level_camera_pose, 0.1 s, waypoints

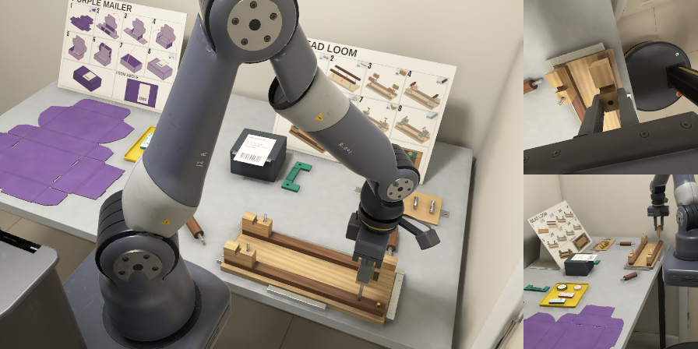R 200 670 548, 0 100 0, -37 0 -93, 22. Base. Camera 789, 1 64 77, 100 -2 0
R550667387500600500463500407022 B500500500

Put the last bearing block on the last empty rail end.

R550669387499600500462499408000 B501500500
